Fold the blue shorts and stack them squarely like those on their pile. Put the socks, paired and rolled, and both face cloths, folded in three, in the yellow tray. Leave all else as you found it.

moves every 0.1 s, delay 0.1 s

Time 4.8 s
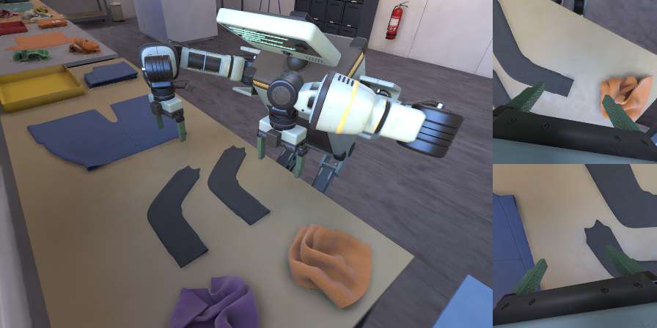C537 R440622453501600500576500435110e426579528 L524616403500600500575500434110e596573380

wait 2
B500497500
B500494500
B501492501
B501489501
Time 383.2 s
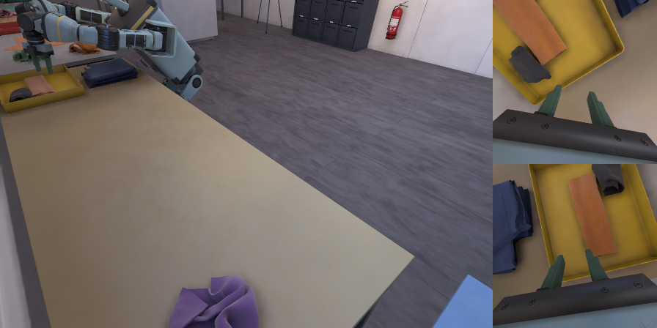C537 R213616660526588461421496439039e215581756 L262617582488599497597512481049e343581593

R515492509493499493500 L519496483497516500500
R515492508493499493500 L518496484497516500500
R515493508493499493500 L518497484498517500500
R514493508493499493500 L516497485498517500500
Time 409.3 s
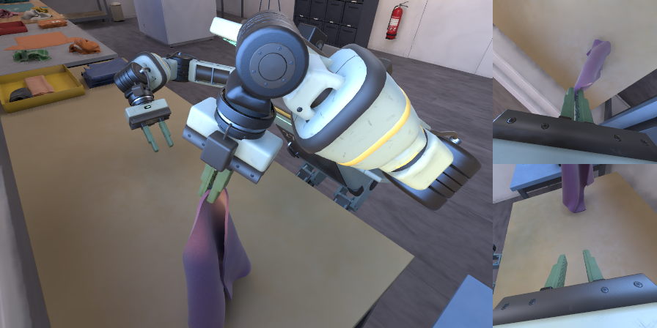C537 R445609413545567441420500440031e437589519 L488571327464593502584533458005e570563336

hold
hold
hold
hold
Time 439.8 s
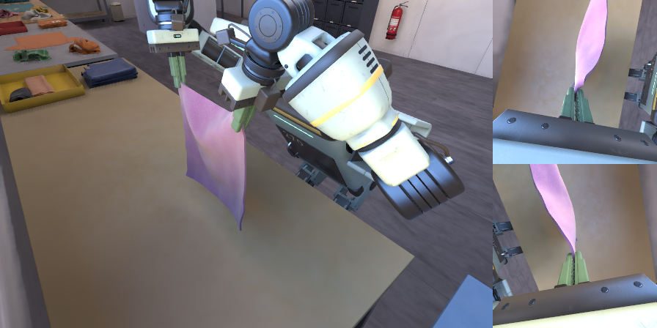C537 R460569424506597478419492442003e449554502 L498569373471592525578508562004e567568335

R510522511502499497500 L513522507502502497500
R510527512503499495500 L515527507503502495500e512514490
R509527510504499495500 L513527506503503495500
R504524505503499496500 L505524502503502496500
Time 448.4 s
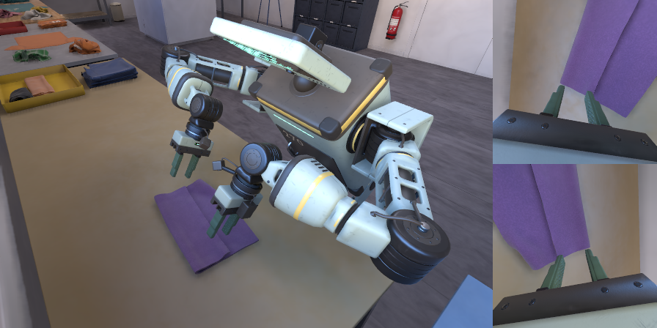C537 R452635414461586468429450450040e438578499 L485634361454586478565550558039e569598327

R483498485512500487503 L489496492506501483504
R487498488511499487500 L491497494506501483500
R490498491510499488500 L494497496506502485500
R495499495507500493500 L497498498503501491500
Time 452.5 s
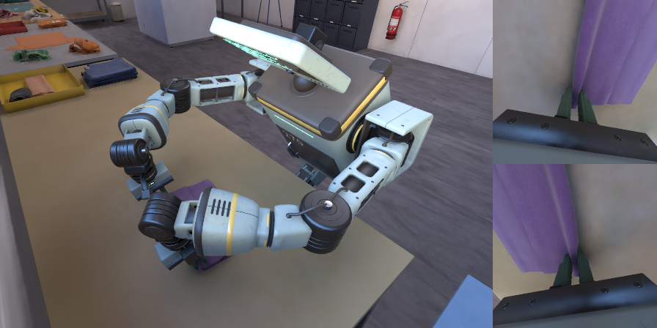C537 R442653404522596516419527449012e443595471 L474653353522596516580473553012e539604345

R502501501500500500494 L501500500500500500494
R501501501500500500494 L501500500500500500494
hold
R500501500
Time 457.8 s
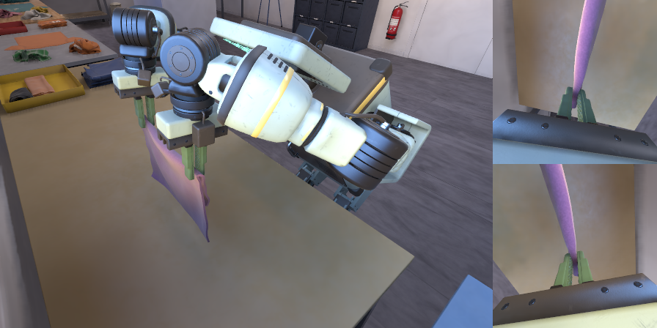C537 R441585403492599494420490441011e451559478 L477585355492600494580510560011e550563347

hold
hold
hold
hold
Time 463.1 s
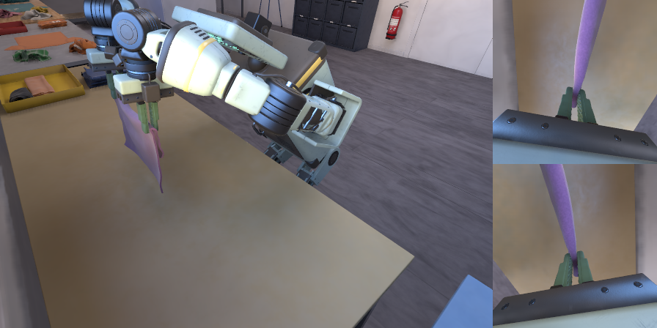C537 R409585444492599494420490441011e417559520 L445585396492600494579510560011e516563389

B501468500
B501468500
B501467500
B501466500
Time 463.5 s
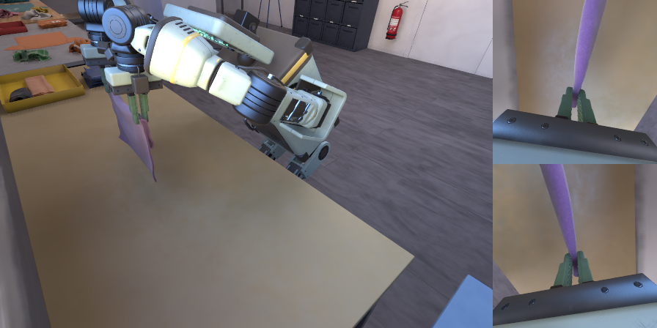C537 R399585456492599494420490441011e409559531 L435585408492600494579510560011e507563400

B501465501
B501465501
B501464500
B501464500
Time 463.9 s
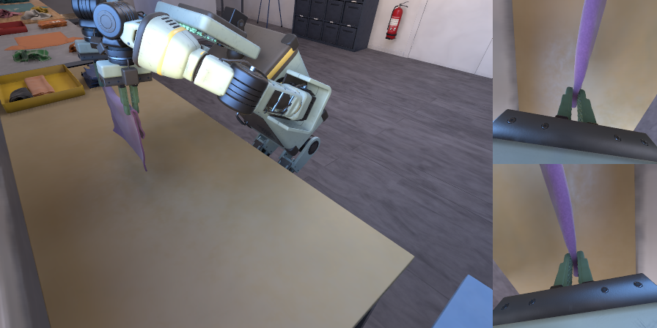C537 R389585467492599494420490440011e399559542 L425585420492600494579510560011e498563411

B501463500
B501463500
B501462500
B501462501
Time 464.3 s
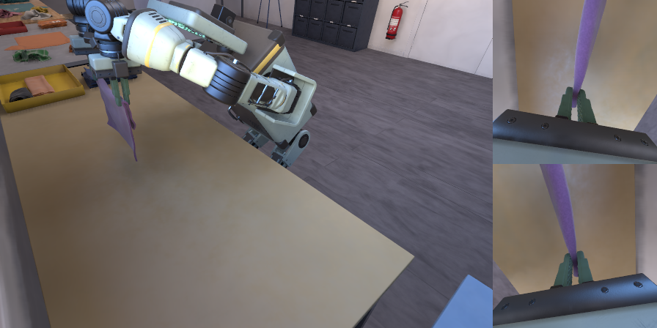C537 R379585480492599494420490440011e389559555 L415585432492600494579510560011e488563424

B501461501
B501461500
B501461500
B501461500
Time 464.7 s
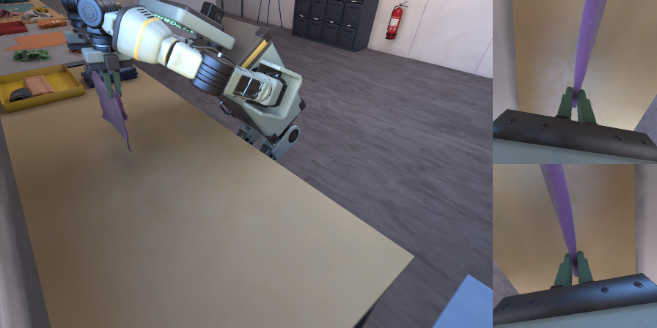C537 R370585491492599494420490440011e378559568 L406585443492600494579510560011e477563437

B501460500
B502459500
B502459501
B501460501
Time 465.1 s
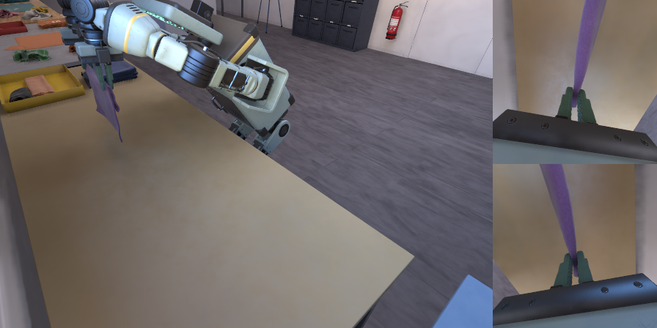C537 R359585505492599494420490440011e367559582 L395585457492600494579510560011e466563451

B501460500
B501459500
B501459500
B501458500
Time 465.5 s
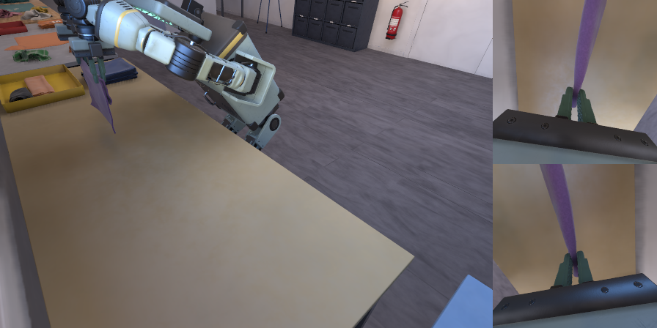C537 R346585520492599494421490440011e355559595 L382585472492599494579510560011e455563464

B501458500
B501459501
B501459501
B501459500
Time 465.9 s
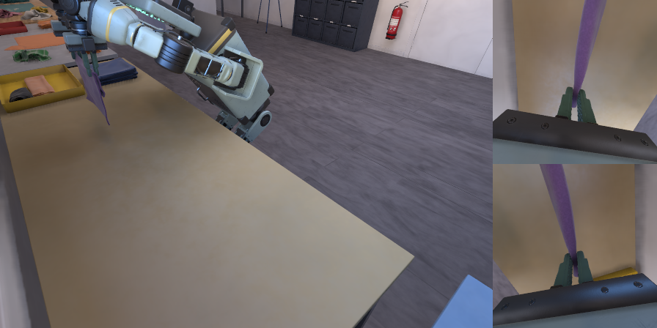C537 R334585534492599494421490440011e344559609 L371585487492600494579510560011e443563479

B501458500
B502458500
B502459500
B501460500
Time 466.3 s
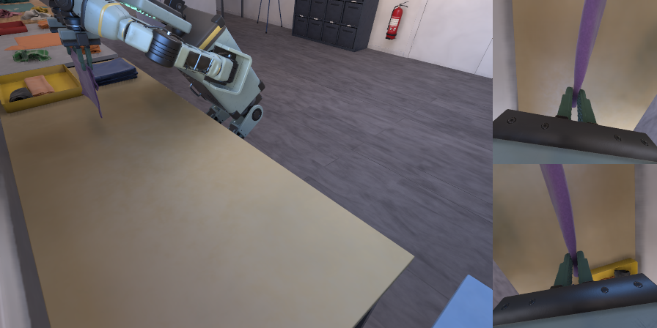C537 R323585548492599494421490440011e332559623 L359585501492599494579510560011e432563493

B501459501
B501459501
B501459500
B501460500
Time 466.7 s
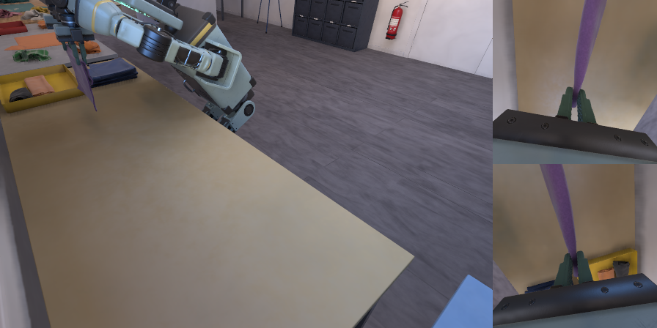C537 R311585562492599494421490440011e321559637 L348585514492599494579510561011e421563506

B501461500
B501461500
B501461501
B501461501
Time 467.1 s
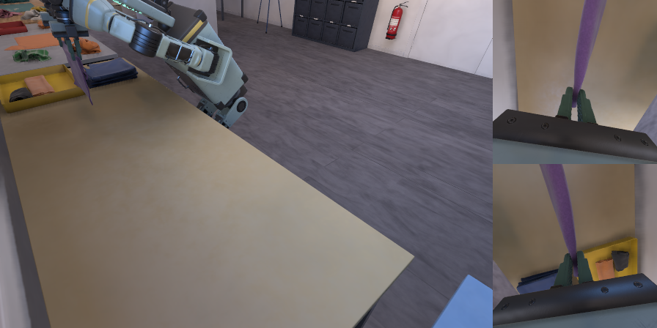C537 R300585575492599494421490440011e310559650 L337585528492600494579510560011e409563520

B501461500
B501462500
B501463500
B501463500
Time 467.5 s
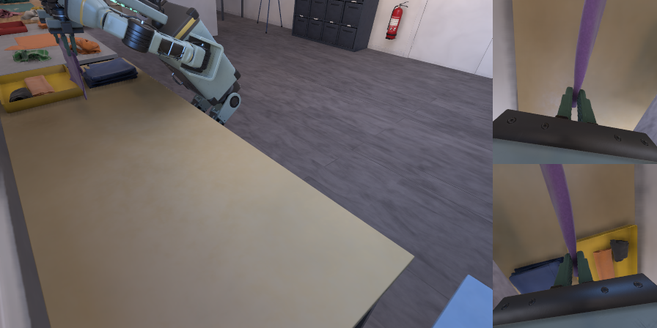C537 R291585586492599494421490440011e299559663 L327585539492600494579510561011e399563533

B501463500
B501464501
B501465501
B501465500
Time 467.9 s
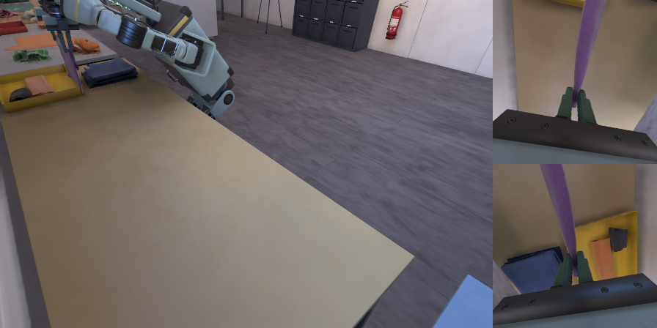C537 R279585600492599494421490440011e289559676 L316585553492600494579510561011e389563545

B501466500
B501466500
B501467500
B501468500
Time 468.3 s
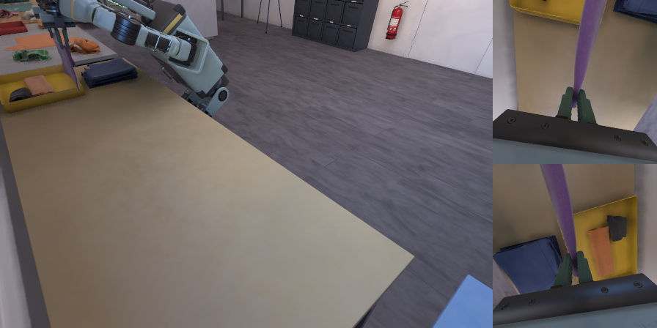C537 R271585610492599494421490440011e279559687 L308585563492600494579510561011e379563557

B501469500
B501469501
B501470501
B501471500
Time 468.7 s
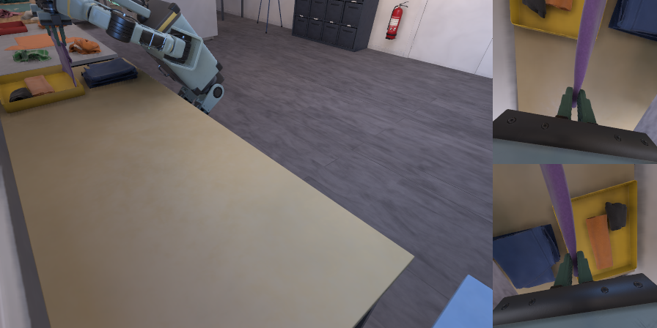C537 R261585622492599494421490440011e270559698 L298585575492600494579510561011e370563568

B501472500
B501472500
B501473500
B501474500
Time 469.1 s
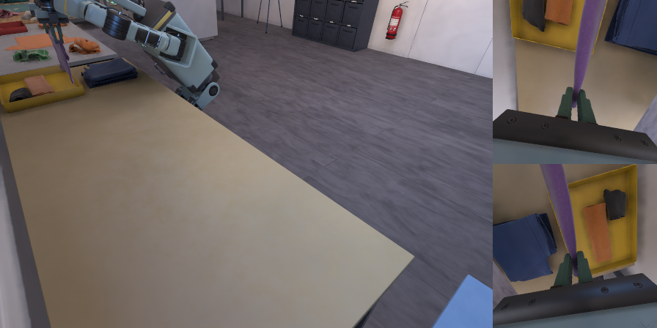C537 R253585632492599494421490440011e262559707 L290585584492600494579510561011e362563577

B500475500
B500476500
B501477500
B501478500
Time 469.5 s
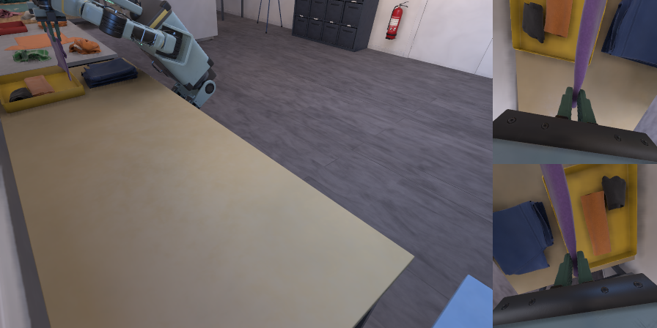C537 R246585640492599494421490440011e255559716 L283585593492600494579510561011e355563586

B501479501
B500480501
B500481500
B500482500
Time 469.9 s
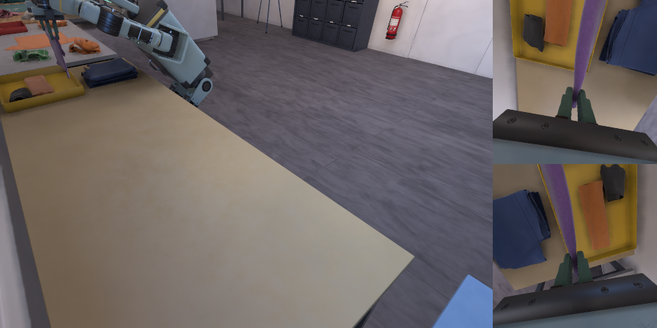C537 R240585647492599494421490439011e249559723 L277585600492600494579510561011e350563593

B501482500
B501483500
B501485500
B500486500
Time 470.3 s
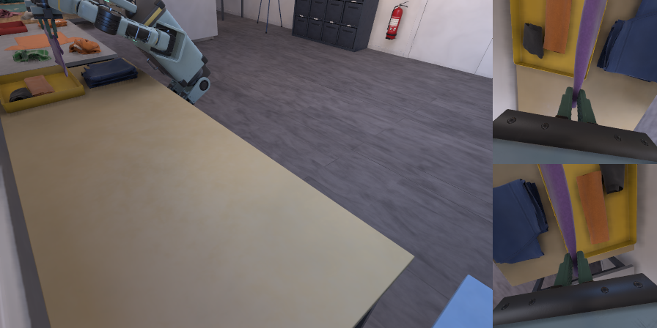C537 R235585653492599494421490439011e244559729 L272585606492600494579510561011e344563599

B500487500
B500488500
B500489500
B500490500
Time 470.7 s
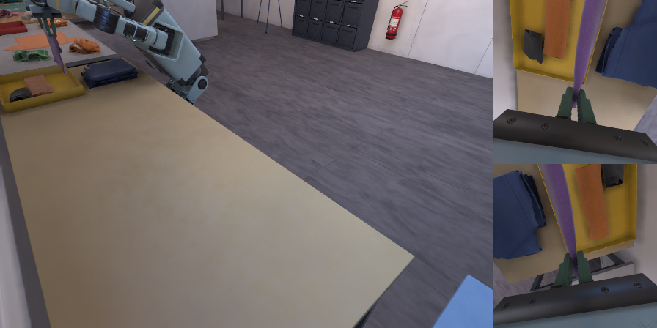C537 R232585657492599494421490439011e240559733 L268585610492600494579510561011e341563603

B501491500
B501492500
B500493500
B500495500
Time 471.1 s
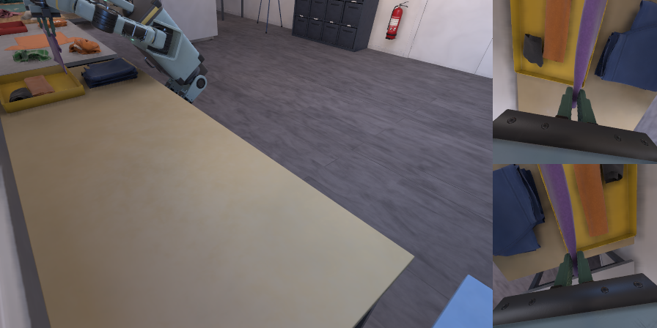C537 R228585661492599494421490439011e238559736 L265585614492600494579510561011e338563606

B500496500
B500497500
B500498500
hold
